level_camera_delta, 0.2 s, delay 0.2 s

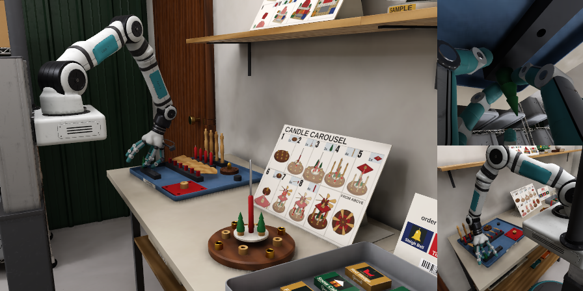R -343 459 1729, -44 89 -11, -87 -45 -21, 131, tips 0 -43 146, 15 -4 147, 52 72 147, -52 72 147, -16 -5 147. Base. Camera 506, -1 22 98, 100 2 0

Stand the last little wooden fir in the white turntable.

R501488498499501500501i495501498m500500500r500500500l505501498 B500500500
